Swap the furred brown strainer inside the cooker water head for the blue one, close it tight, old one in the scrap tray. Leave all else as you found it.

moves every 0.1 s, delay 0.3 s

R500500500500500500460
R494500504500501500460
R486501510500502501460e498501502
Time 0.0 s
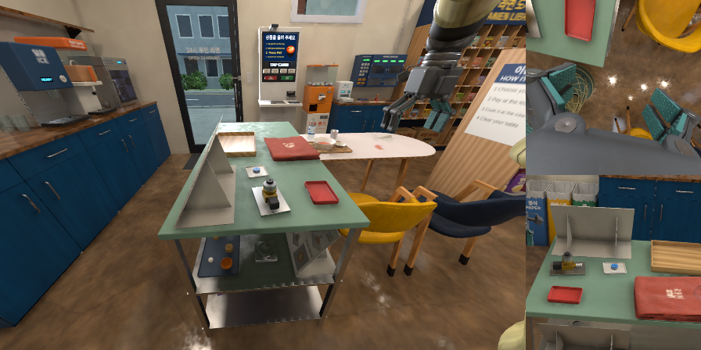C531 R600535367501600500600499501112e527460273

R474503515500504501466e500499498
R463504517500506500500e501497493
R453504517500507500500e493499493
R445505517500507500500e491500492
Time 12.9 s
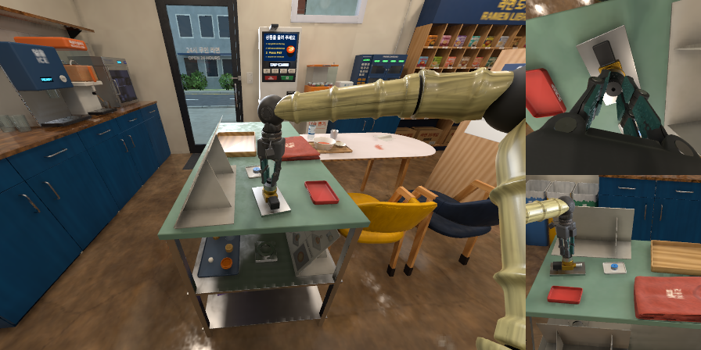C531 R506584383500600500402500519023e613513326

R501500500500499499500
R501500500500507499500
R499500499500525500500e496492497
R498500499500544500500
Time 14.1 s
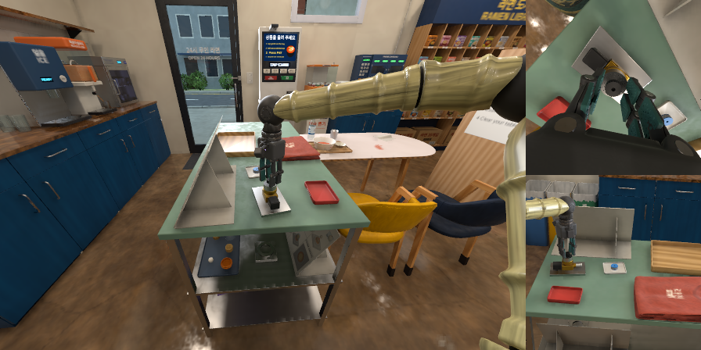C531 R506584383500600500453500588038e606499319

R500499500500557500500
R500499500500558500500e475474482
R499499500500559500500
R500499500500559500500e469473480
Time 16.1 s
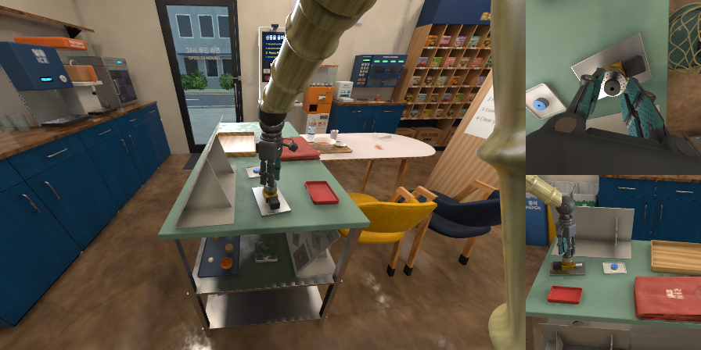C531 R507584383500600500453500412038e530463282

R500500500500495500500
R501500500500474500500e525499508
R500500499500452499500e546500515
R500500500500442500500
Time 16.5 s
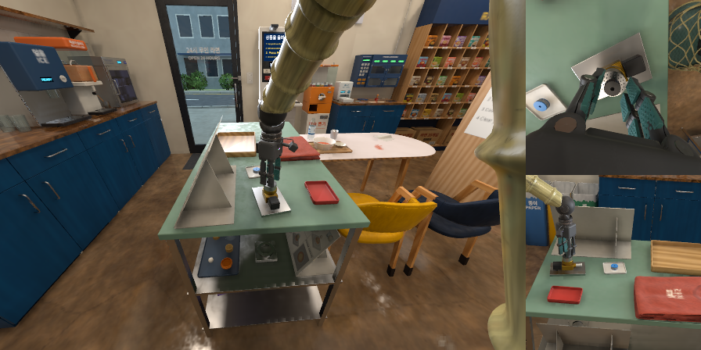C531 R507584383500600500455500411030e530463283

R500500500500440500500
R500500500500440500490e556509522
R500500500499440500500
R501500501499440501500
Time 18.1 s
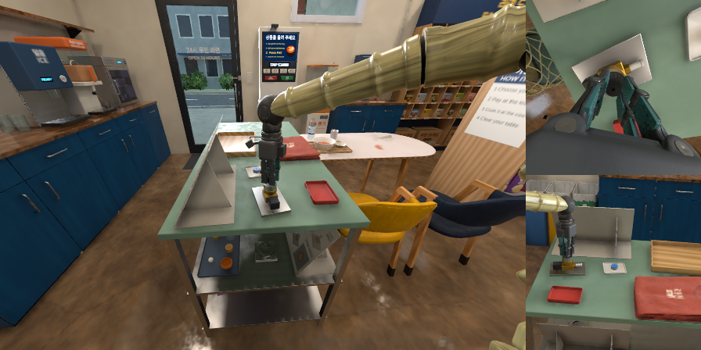C531 R506584383500600500524500597023e601493316

R500500501500445500500e514525514
R500500500500445500500
R501500500500446499500e511524513
R501500500500446499500
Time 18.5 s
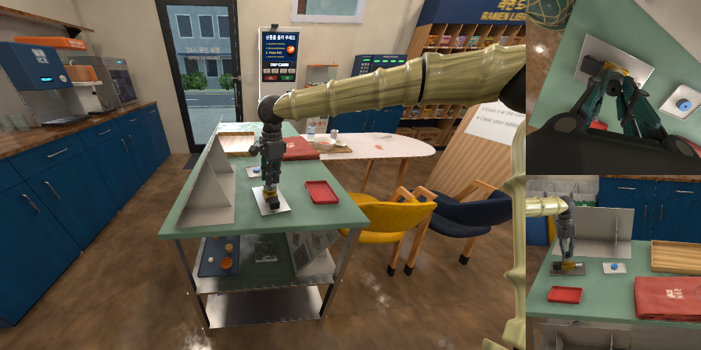C531 R506584383500600500443500582023e609504322

R501500500500446499500
R501500500500452499500e506519509
R501500500500472499500
R501500500500491499515
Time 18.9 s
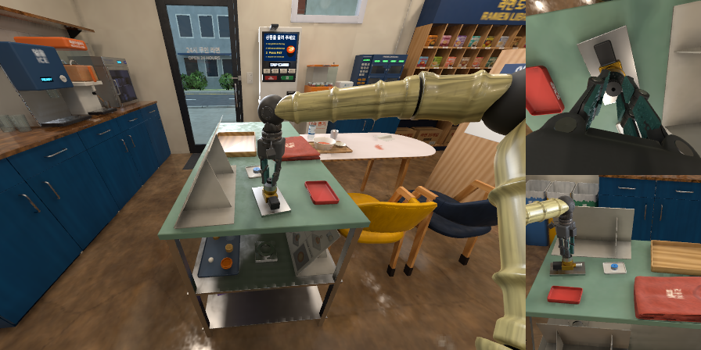C531 R506584383500600500401500515023e613513327

R501500500500501499500
R501500500500510500500
R499500500500529500500
R498499499500546500500e492482493
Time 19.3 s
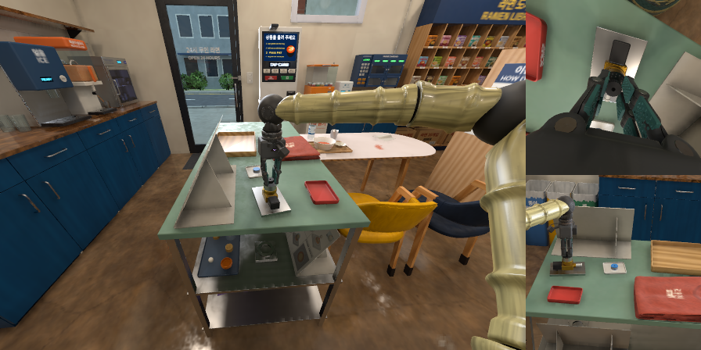C531 R507584383500600500402500480031e614517328

R498499499500553500500
R499500500500554500500e490479490
R500500500500554500500
R500499500500554500500e489478488
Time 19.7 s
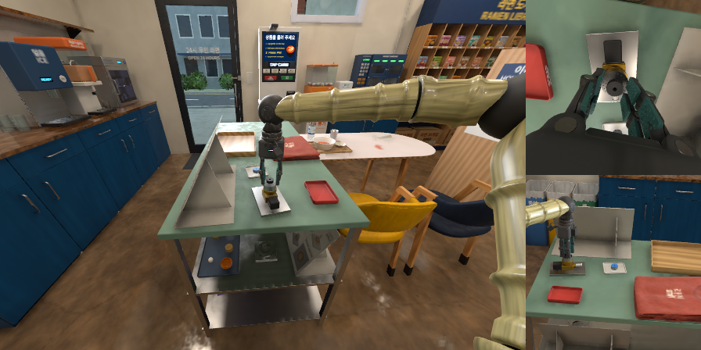C531 R506584383500600500404500529038e611510325

R499499500500555500500
R499499500500556500500
R499499500500556501500e484475485
R500499500500556501500
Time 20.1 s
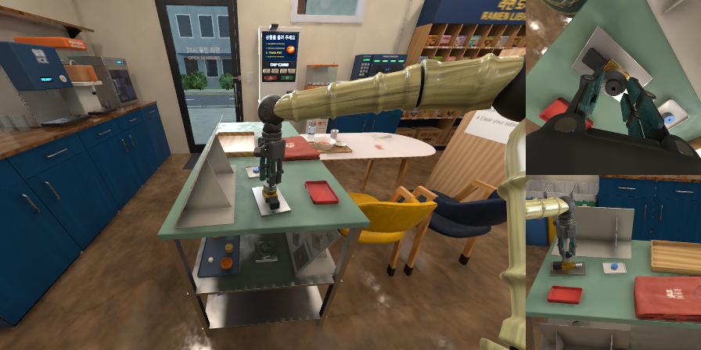C531 R506584383500600500456500590038e606500320

R501500500500557500500e479475484
R500499500500558500500
R499499500500559500500e472473481
R500499500500559500500
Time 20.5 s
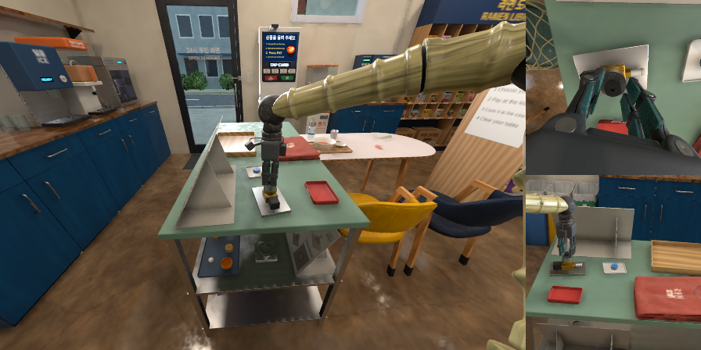C531 R506584384499600500538500593038e598489313

R500500500500559500500e466474480
R500499499500559500500
R500499499500559500500
R499499499500560500500e457479478
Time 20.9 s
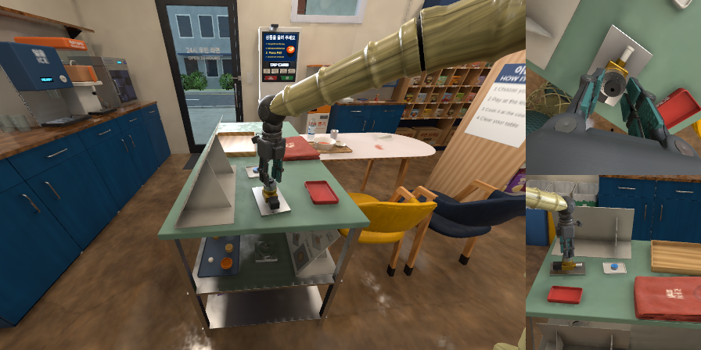C531 R507584384500600500596500529038e584477305

R499500499500560500500
R500500500500559500500
R500499499500559500500e450487479
R499500499500559500500
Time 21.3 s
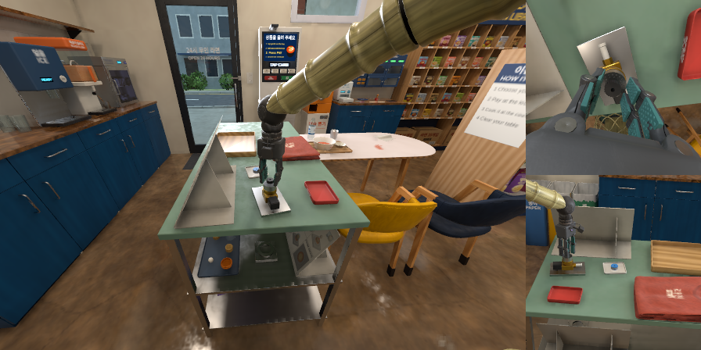C531 R507584383500600500582500443038e566468295

R500500499500559500500
R499500500500559500500e447497482
R499500500500547500500
R500500500500524500500
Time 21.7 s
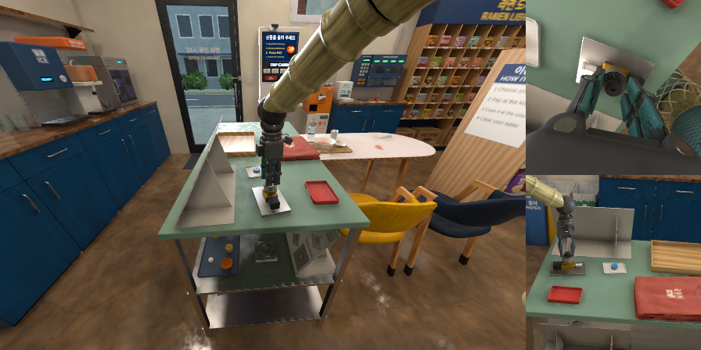C531 R507584383500600500507500400038e542463286

hold
hold
hold
R500500500500500500500
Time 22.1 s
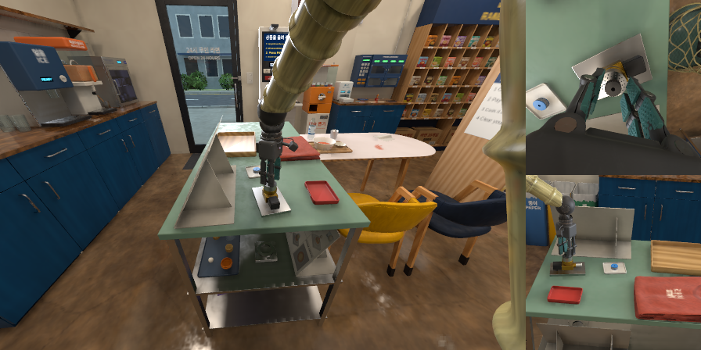C531 R507584383500600500453500412038e531463283

R500500500500500500477
hold
R500500500500496500500
R499500499500476500500
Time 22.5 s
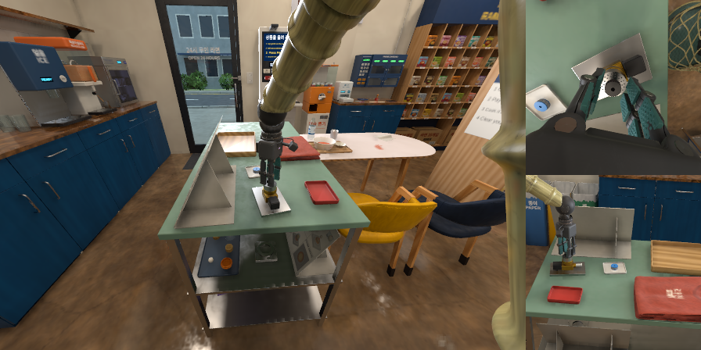C531 R507584383500600500454500411035e531463283

R500500500500454500500e543500514
R500500500500443500500
R500500500500440500500e557506520
R500500500500440500500
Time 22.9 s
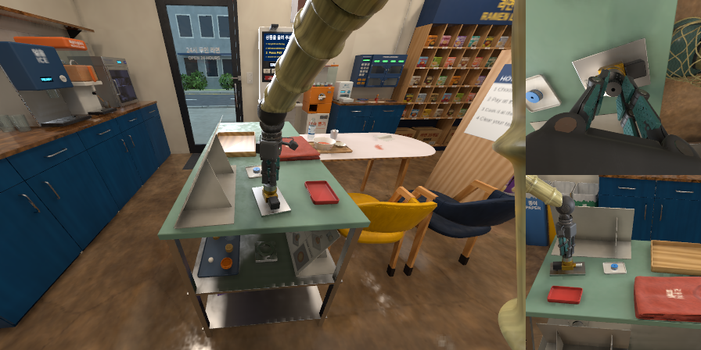C531 R507584383500600500486500401023e540463286

R500500500500440501500
R500500500500441501500e554517524
R500500501500441500500
R500500501499441500500e548523524
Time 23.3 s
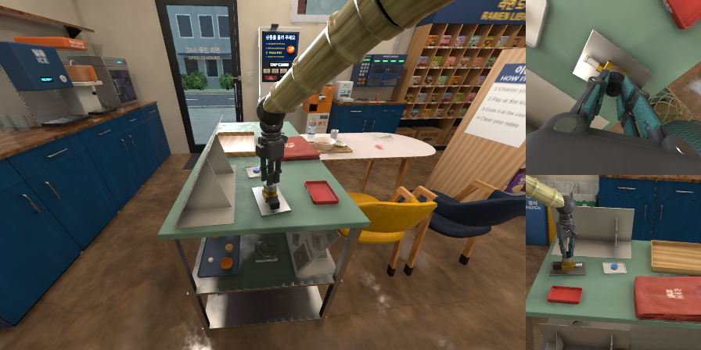C531 R507584383501600500569500428023e562467294

R500500501499440500500
R500500501499440500500
R500500501500441500500e538528522
R500500501500441500500
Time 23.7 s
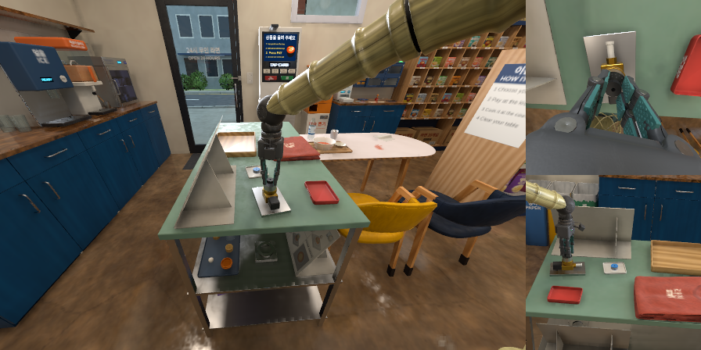C531 R507584383501600500600499509023e582476304

R500500501500441500500e531530521
R500500501500441500500
R500500501500443500500
R501499501500443500500e521527516
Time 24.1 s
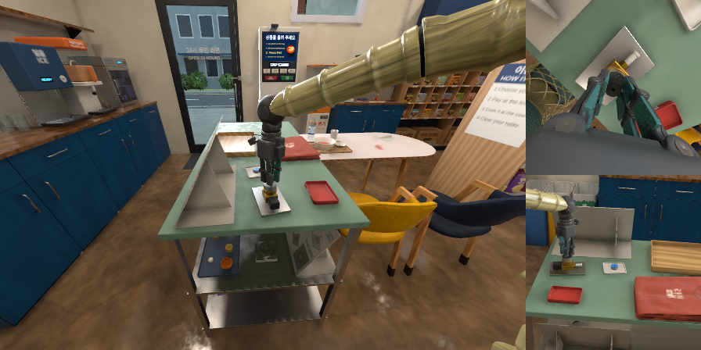C531 R506584383500600500556500583023e597488313

R501499501500443500500
R501499501500444500500e516526514
R501498501500446500500
R501498501500446500500e513524512
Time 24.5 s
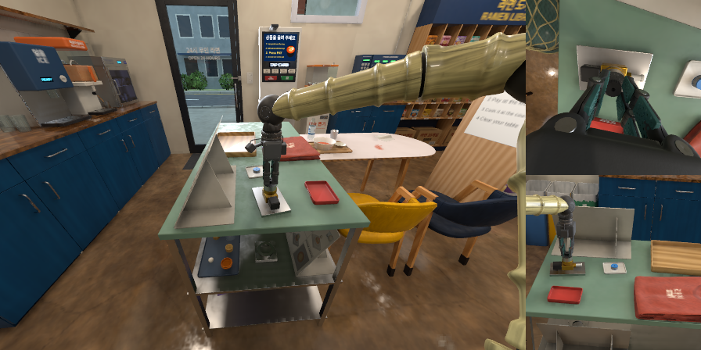C531 R506584383500600500473500596023e606499319

R501498501500446499500
R501497501500446499500e509521511
R501497500500446500500
R501497500501451500500e507518509
